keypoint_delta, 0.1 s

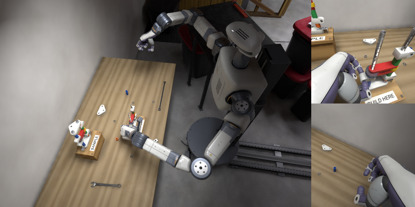R -100 878 998, -8 95 -31, -99 -4 16, 15, tips 18 25 107, 17 68 108, 7 43 74, -10 40 66, -21 39 59. L -194 1081 562, 11 77 63, 99 0 -17, 11, tips 18 -28 107, 18 -63 108, 7 -44 66, -9 -40 59, -22 -40 53. Base. Camera 1157, -3 83 56, 100 4 0

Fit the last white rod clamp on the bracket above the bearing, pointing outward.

R500500500505500499496500500t500499500i500500500m500500500r500500500l500500500 L500500500510500498491500502t499505500i499492499m500500506r500500503l500501504 B500500500
